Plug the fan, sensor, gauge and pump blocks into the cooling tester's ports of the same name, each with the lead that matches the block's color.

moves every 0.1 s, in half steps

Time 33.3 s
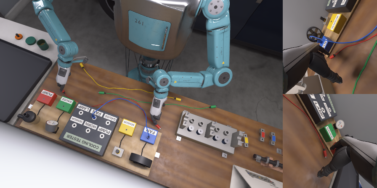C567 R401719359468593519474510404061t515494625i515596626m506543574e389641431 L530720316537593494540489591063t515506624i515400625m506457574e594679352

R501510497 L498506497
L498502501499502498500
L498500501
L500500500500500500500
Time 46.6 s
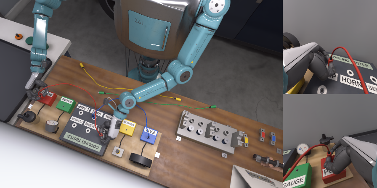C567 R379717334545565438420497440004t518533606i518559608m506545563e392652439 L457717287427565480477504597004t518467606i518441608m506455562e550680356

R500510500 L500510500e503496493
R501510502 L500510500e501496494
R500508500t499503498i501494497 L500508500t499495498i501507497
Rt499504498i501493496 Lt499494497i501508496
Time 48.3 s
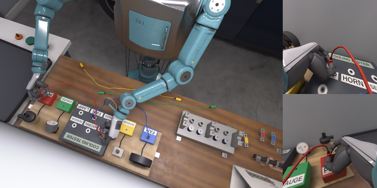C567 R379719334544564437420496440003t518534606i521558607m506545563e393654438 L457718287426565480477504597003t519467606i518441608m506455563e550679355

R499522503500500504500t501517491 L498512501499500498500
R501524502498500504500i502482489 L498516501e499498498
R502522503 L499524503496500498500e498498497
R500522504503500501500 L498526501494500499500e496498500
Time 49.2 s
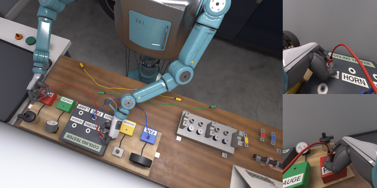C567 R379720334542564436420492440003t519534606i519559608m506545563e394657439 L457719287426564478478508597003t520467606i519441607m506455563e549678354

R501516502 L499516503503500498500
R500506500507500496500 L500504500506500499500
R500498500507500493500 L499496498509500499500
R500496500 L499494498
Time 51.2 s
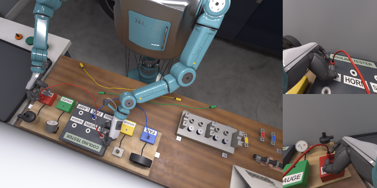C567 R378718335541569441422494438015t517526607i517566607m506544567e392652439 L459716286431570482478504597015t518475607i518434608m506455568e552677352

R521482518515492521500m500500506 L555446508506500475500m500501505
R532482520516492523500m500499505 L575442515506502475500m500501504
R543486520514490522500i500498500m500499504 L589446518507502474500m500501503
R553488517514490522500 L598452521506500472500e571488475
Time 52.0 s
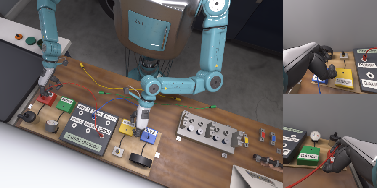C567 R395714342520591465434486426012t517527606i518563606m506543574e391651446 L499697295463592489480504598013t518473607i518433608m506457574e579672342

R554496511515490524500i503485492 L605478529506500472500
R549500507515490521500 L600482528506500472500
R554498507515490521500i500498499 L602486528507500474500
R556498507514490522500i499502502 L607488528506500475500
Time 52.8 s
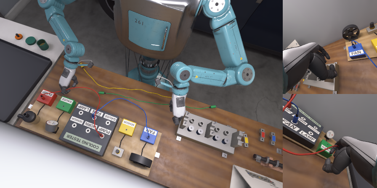C567 R415715347492599487449485415011t517527606i518562606m506544574e394657438 L543693308501600497482503598013t518473607i518433608m506457574e608662344

R555504506516490523500i499505502 L604506532507500474500
R555506506515490521500i499504502 L602508531506500475500
R555508506516490523500i499503501 L600512532506500475500
R553508505515490524500 L600516532506498472500
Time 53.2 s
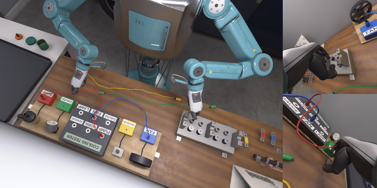C567 R425716348476597497458487410014t517527606i517567608m506544574e399664429 L566695315519598501483502599013t518473607i518433608m506457574e623655351

R553508505515490524500 L600520532506500472500
R553510505516490523500 L600526532506500472500
R553512505516490523500 L598532533506500475500
R553512505515490521500 L594538534506500475500
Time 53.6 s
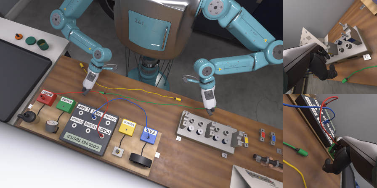C567 R434717350463593505465490407014t517527606i517568608m506544574e407670420 L585699321536593505483501599013t518473607i518433608m506457574e635644359

R550514504514492522500i500499499m501500500 L589546534506500475500
R550516504515492524500i500498499e543520452 L583558531506500475500
R547520504516490523500 L573572530506500475500
R544524503516490523500m500500501 L558582525505500474500
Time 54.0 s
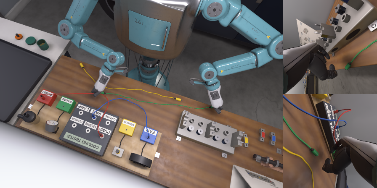C567 R445721351446583513473497404014t517527606i517567608m507544574e416675410 L605713329554584509483500599013t518473607i518433608m506457574e640640365

R535526504515492521500 L539580521506500475500
R523522502512492519500 L519562512505500478500
R512514500508494514500 L506538506504500483500e479540492
R504506500504496507500 L499516503
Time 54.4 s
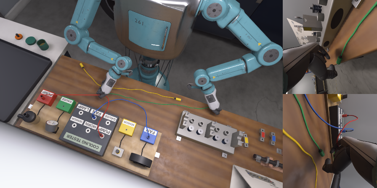C567 R448724352436575516477501403013t517527606i517567608m507544575e423677405 L610724331565575511483500599013t518473607i518433608m506457574e636650365

R502502499m499500500
L500500500
Ri500499500
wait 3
R503502498502488499500 L500502500
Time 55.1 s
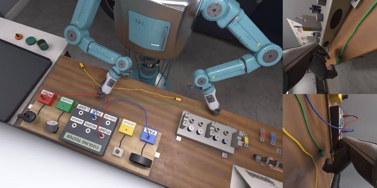C567 R448725352435574516478501402013t517527606i517566608m506543575e424677405 L609725331566575511483500599013t518473607i518433608m506457574e635651365

R504504495502478499500 L498506501499500498500
R504512495502474499500 L497514502
R504522495500476500500 L497522502
R504530495500484500500 L498530501
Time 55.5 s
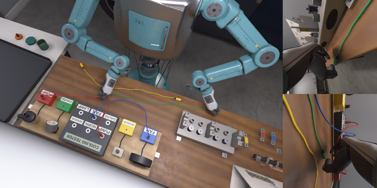C567 R448728350433574506494502400013t517527606i517566608m506543574e420676407 L609728332566574511483500599013t518473607i518433608m506457574e634653365

R503532498 L500532500
R504524500 L500526500
R506516501 L502516499500500500500
hold
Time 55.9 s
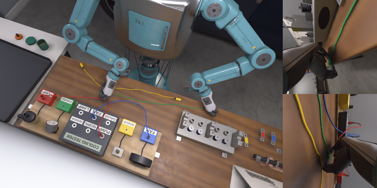C567 R448732350433574505494502400013t517527606i517566608m506543574e421677408 L609733331566574511483500599013t518473607i518434608m506457574e633656365

R506504501
Rm501500500
Rt500505500i500495500 Lt500495500i500505500
hold
Ri501495500m499500500 Li500505500
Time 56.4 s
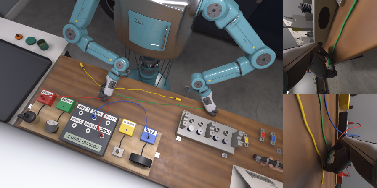C567 R448733350433574505495502400010t517529606i517565608m507543574e421677408 L609733331566574511483500599010t518471607i518435608m506457574e633656365

Ri501495500 Lt500502499i501505500
Rt500501500i500500499 Li501505500
Rt500502500i500501500 Li501505500
Rt500503500 L501502502t500501500i500505500
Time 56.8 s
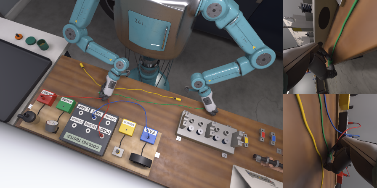C567 R448733350433574505495502400005t517533606i518563608m506543574e421677408 L609733331566574511483500599008t517472606i519441608m506457574e633656365

Rt500503500 Li500505500
Rt500503500 Li500505500
Rt500503500 Li500501500
Rt500499499i500498499 Lt501495498i501503497m500500499
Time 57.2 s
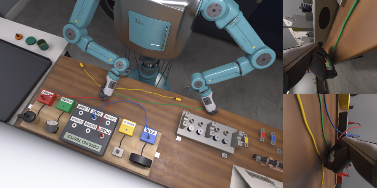C567 R448733350433574505495502400003t517535606i518563608m506543574e421677408 L609732331566574511483500599006t517472606i519445608m506457574e633656365

Rt501503497i501493497m500501498 Lt501491497i502507495m500500497
Rt502507495i502489495m500500497 Lt501488496i502510494
Rt501509495i502489494m500500497 Lt500490496m500500497
Ri502490495m500500497 Lm500500497
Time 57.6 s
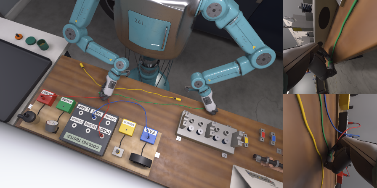C567 R448733350433574505495502400002t518535605i518561607m506543571e421677408 L609732332566574511483500599003t518469607i519444608m506457571e633656365

Rt501510495i502490495m500500497 Lm500500497
Rm500500497 Lt500492494m500500497
Rm500500497
Lm500500497
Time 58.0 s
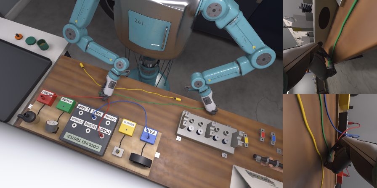C567 R449733350433574505495502400002t518536605i519561607m506543568e421677408 L609732332566574511483500599003t518468607i518443609m507457568e633656365

Rm500500497
R503500501 L499502498m500500497
R500490500495502492500 L496492500
R496478500490508485500m500501499e479488508 L484482505
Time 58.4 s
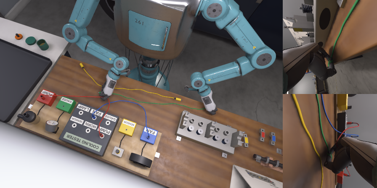C567 R449731350436577504494500400002t518536606i519561607m506543564e420677409 L608731332566574511483500599003t518468607i518443609m507457564e633656365

R485462498487512480500 L458474516t499494495i502510493m500499498
R476452496485514476500 L433474525t499498497i501507496
R478460495487512480500i501489495m500501499 L436480521498500501500t499499497m500499499
R481474496492508486500 L446490515499502506500e478548521
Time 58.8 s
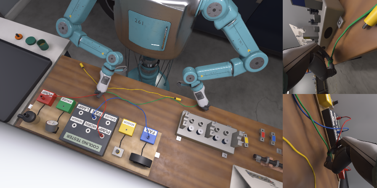C567 R445723349449586502484493402002t518536606i518561608m506544563e414674412 L596727336565575510484501599004t518469606i518443608m507456563e628662364

R483480496494506490500 L454496510500502507500t499499498m500499500e481570568
R483482496495506492500 L464496513499500506500t499498498e475582600
R483482496495506492500 L469492515498498504500t499497498e471566589
R474478495492508486500 L450492517497500514500t499496498i501508496e463552558
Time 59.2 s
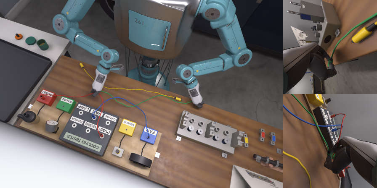C567 R442720348454589500480490403003t518535606i518561608m506545563e410671415 L589726339562578510483500599005t518469606i518444608m507455563e623677380

R459470490487512480500 L418490520493500526500t499498498i501506497e456548539
R450468488484514475500 L399486520492500533500e447546528
R448468488483514473500 L396482518492500536500e438546536
R449474489484514475500 L398480514492500536500e427548553
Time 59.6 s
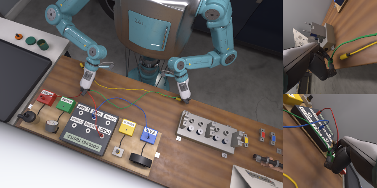C567 R433714346470595494469484406003t518535606i518561608m506545563e402666422 L568723342543590506483501599005t517469606i518444608m507455563e612687388

R450476488482514476500 L399478508493500535500e415546564
R449480487482514476500 L400476506493500535500e412538559
R449482487484514475500 L399476504491498534500
R452486487484516475500 L400474501491498534500t500497498i501507496
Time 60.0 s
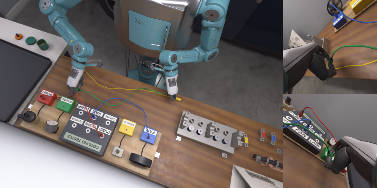C567 R422709343489598484454480413003t518535606i518561608m506545563e396659431 L543718344516599500481503598005t517469606i518444608m507455563e594695399

R452488487484516475500 L401472496492500536500t500498498i501506496
R453488489483514473500 L400474491492500536500
R456490490481514474500 L402474486492500536500
R456494490482514476500 L403474480492500536500t500497498i502507496e446504489
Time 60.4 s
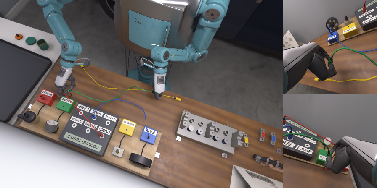C567 R414707340503596473443480420003t518535606i518561608m506545563e393655437 L524713342493600495481503598005t517469606i518444608m507455563e581697400

R458496489484514475500 L403476473492500536500t500495497i502508495
R458498489484516475500 L403480466494500536500t500494497i502510495e455500476
R459502490484516475500 L406482459494500536500t500493496i501511494e471498450
R462504493484516475500 L411486452492500536500t500493495i502512492e490494424
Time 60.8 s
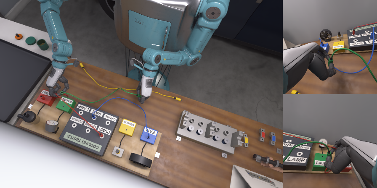C567 R407706337518591462432483429003t518535606i518561608m506544563e392653441 L502708335468594491480503598004t518468607i518443609m507455563e571697393

R464506492484516475500 L416490444492500536500i503513492e500488413
R467510492482518476500 L419496435492500536500e505480410
R472516494481518474500 L425504429492500536500i503512492e506476411
R481518496483516473500 L435512422492500536500e503478432
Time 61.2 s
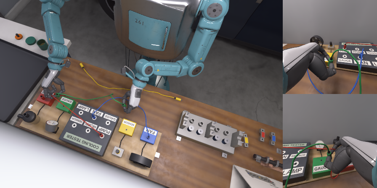C567 R402708334529580448422489439003t518535606i518561608m506544562e393655444 L484707321445582485479504598004t518468607i518443609m507455563e570694375

R486516497484516475500 L443518420494500536500e493486462
R489512502485516476500 L459518434494500532500e491492482
R492510505487514480500 L476514454494500525500
R492504505492510486500 L490508476497500514500
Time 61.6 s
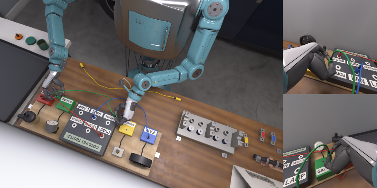C567 R402710333538568437415498448003t518535606i518561608m506544562e396660446 L473709307427566482478503598004t518468607i518443609m507455563e569691369

Lt499495496i502510494
L500502500498498501500t499499498i502507496
Rt501512494i503489493m500501500 Li501507496
Lt499500498
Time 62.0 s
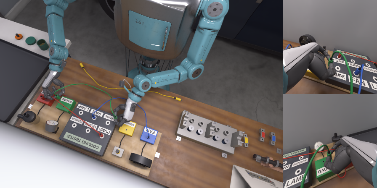C567 R402710333538566436414499448003t518535606i519561608m506545562e396661446 L473710306427565481477503597004t518469607i519443608m507455563e569692370

L500500500
hold
hold
hold
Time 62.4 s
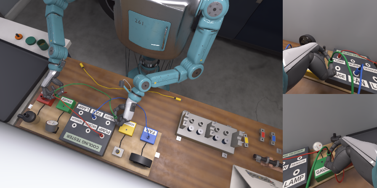C567 R400710333537567435414499449003t518536606i521561608m506545562e396660447 L473710306427565481477503597005t517469606i518444608m507455563e568692370

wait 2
R502502499
hold
R502500499
hold
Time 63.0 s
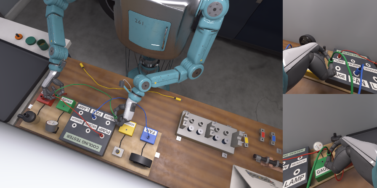C567 R401710333537567435414499449003t518536606i521560608m506545562e397661446 L473710306427565481477503597005t517469606i518444608m507455563e569692370

hold
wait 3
R509506485499502498500e504508483 L481506496501500502500
R518514468 L463514490500500504500
R521520461499500498500 L455518488
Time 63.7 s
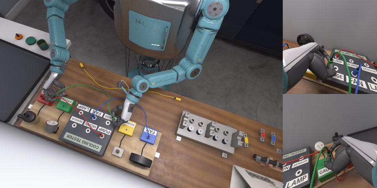C567 R403711330537566435414499450003t518536606i521560608m506545562e398663443 L469711305426564481477502597005t517469606i518444608m507455563e565691369

R518522465498500497500 L458520489500500504500
R513520475 L471518492
R507516489 L488516496
R502510496 L496508498
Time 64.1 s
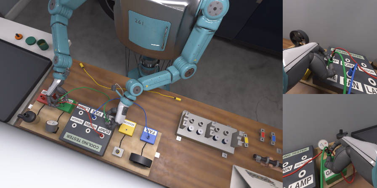C567 R406715324538565434414500450003t518536606i521560608m506545562e401668438 L463715303425563481477502597005t517469606i518444608m507455563e559690369

hold
L500500500
hold
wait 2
R498498501
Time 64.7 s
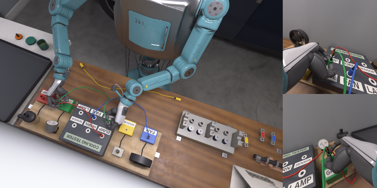C567 R406716324538565434414500450003t518536606i521560608m506545562e401668438 L463715303425563481477502597005t517469606i518444608m507455563e559690369

R497498502
hold
hold
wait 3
R502504499 L500502500
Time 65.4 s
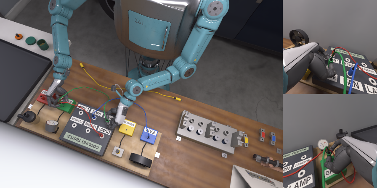C567 R405716324538565434413500450003t518536606i521560608m506545562e401668439 L463715303425563481477502597005t517469606i518444608m507455563e559690369

R504506500 L500504500
R503508501 L500508500
R500510500 L500510500
R500512500 L498510501
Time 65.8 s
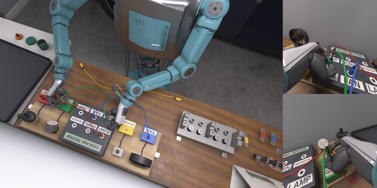C567 R406717324538565434414500450003t518535606i521560608m506545562e402669438 L463717303424563481477502597005t517469606i519444608m507455563e559690370

R500514500 L498510501
Lt500497498i502507496
L500508500t500495498i502508496
Lt500494497i502509495
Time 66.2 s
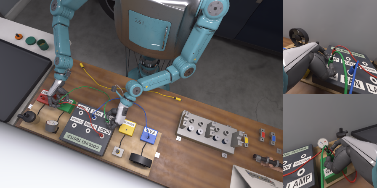C567 R406717325538565434413500450003t519535606i521560608m506545562e402669438 L463717303424563481477502597005t518469606i520444608m507455563e558690370

Lt499494497i501510494
Lt499493496i501512493
Rt501513493i500487493 Lt500491494i502515490
R502514499t501517490i501484490 Lt501487492i504518487
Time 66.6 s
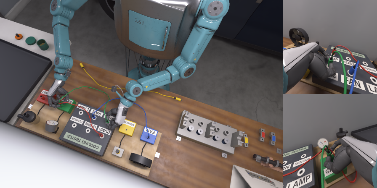C567 R406717325538565434413500450003t519535606i520560607m506545562e402669438 L463717303424563481477502597004t518468607i519443609m507455563e558690370

R502518499499500503500t501518490i501483490 L498506501i504519486
R502520499 Lt501486491
R503522501 L499508503500500500500i504519487
R503524501499500503500 L498512501499500498500
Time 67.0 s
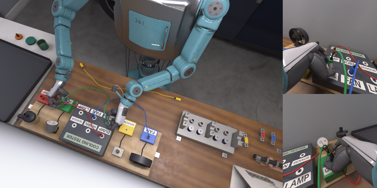C567 R406719325537565433414497450003t519535606i519560607m506545562e403671438 L463718303424562481477503597004t518467607i519443609m507455563e558690370

R503526501 L498516501497500499500
R503526501501500502500 L499522503496500498500
L499528503496500498500
L497524502
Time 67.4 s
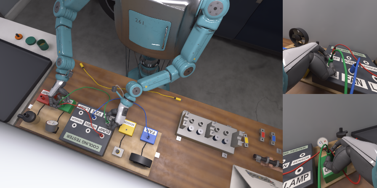C567 R406720325536564432414495450003t520535606i519560607m506545562e405672439 L463719303424562478477507597003t519467606i519442609m507455563e558690371

L499520503
L499520503
hold
R503522501 L499518503
R502510499504500495500 L500508500506500499500e505498492
R500500500506500491500 L500498500509500499500t499487492e506496487
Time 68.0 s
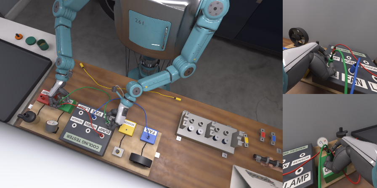C567 R406719325536564433414496450003t520535606i519560607m506545562e404671439 L463719303425562479478505597003t519467606i519442609m507455563e558690371

R500498500 L500496500507500500500
R500498500
Lt498491494i503516489
hold
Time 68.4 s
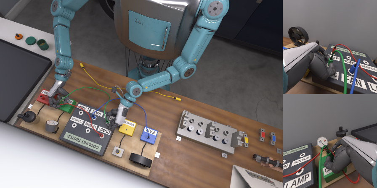C567 R406719325538565434413500450003t519535607i519560608m506545562e403670438 L463719303424563481478502597003t518467607i519443609m507455563e559690370

R500500500 L500500500t500488492i504519487
R500508500 L500508500t500492494i503516489m500500499
R500516500 L500514500t500495496i502511493
R500514500t500511494i501490494m500499503 Lt500498499i501504498
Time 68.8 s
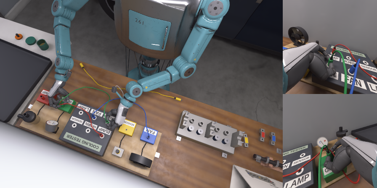C567 R406719325538564433413499450003t519535607i519560608m506545562e403670438 L463719303424562481478503597004t518467607i518442609m507455562e558690370

R500510500t498497500i499505499m500498507 L501508502t499501500i500499500m500500501
R500506500t498484501i498515500m500500508 L502504499t499502500m500500501
R500502500t497483501i498517500m500500509 L500502500t499503500i500498500
R500496500t497485500 L502500499t499503501i499498500
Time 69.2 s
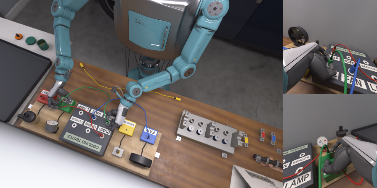C567 R406720325538565434413500450020t517523607i517572607m506544571e403670438 L463719303424563481478502597006t518469606i519441609m507455563e558690370

Rt499494499i499505500 L503500501t499506502i499493500m500501502
R499500503i500501500 L503498501t500505500i499492499m500501505
R499500503 Lt500501499i499494499m500500506
R498498501i500499500 Lm500500506
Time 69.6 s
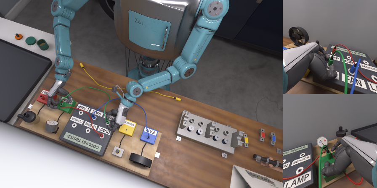C567 R406719325538565434413500450028t516517606i516577607m506544574e403670439 L463719303424563481478502597014t517474607i517433608m507455568e559690370

R498498501 L503500501m500500506
L503498501i500501500m500501505
R499500503
hold
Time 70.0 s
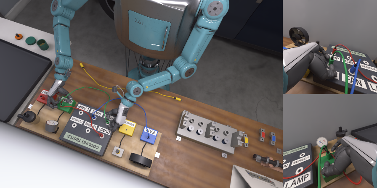C567 R405719325538565434413500450028t516517606i516576607m506544574e403670439 L463719304424563481478502597013t517473606i517433608m507456574e559690370

hold
hold
R498490501509500506500 L506490501500502488500
R498478504520500513500 L514478503500506477500
R498464515527500516500 L531466509499508468500
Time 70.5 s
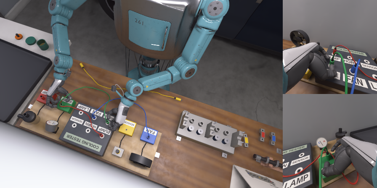C567 R405718326536569437413499450028t516517606i516576607m506544574e400667438 L464717304428567482479504598012t517473606i517434608m507456574e560690368

R496452528530498519500e464444494 L551460518500508462500
R498446546532498520500e463438502 L571458527500508462500
R501446558533498519500 L584462533500510462500
R506452567533496519500 L590470536501510460500e556494480
